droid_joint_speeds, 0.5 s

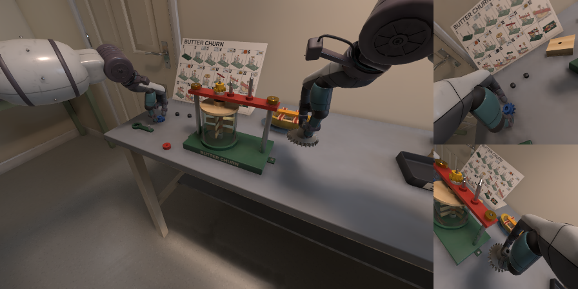R joints 138 38 -83 118 72 -80 62, 696 9 146, 0 0 -100, 94 34 0, 12, tips 22 35 153, 24 79 155, 9 56 78. L joints -18 98 55 105 75 -57 33, 735 549 28, 0 1 -100, -100 -10 0, 20, tips 21 -30 153, 23 -87 155, 9 -54 93. Torso joints 261. Base. Camera 261 39 372, 71 36 -61, 45 -89 0

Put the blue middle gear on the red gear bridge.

[0.00, 0.00, 0.00, 0.00, 0.00, 0.00, 0.00, 1.00, 0.000, 0.000, 0.000, 0.000, 0.000, 0.000, 0.000, 0.000, 0.000, 0.00, 0.00, 0.00, 0.00, 0.00, 0.00, 0.00, 0.93, 0.000, -0.014, 0.000, 0.004, 0.023, 0.000, 0.000, 0.000, 0.000, 0.000, 0.000, 0.000, 0.000]
